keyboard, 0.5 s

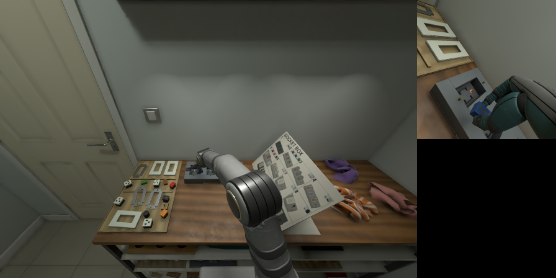R -50 573 531, -1 100 0, -24 0 97, 7, tips 13 26 105, 14 53 106, 6 38 53. Base. Camera 676, 0 57 82, 100 0 0

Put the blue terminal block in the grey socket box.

> d41 f36 w41 e9 x7
